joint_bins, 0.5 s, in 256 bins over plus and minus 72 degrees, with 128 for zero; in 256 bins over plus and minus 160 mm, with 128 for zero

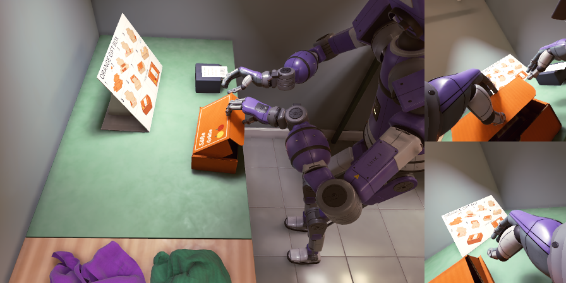R joints 36 45 -49 118 -31 -62 141, 530 -165 954, 76 44 -48, 59 -78 21, 23, tips 15 28 124, 21 66 126, 4 66 126, -12 66 121. L joints 68 41 -80 124 -12 -57 79, 486 -2 973, 49 -28 -83, -77 29 -56, 50, tips 15 -14 124, 21 -79 125, 4 -80 125, -13 -80 122. Torso joints 479. Base. Camera 565 798 1773, 0 -64 -77, -100 -8 6

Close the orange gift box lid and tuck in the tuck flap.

164 127 117 108 180 141 82 60 128 128 128 128 128 128 128 128 128 128 128 128 126 127 127 126 125 130 129 134 127 128 129 128 128 128 129 128 128 128 128 128 128 128 128 128
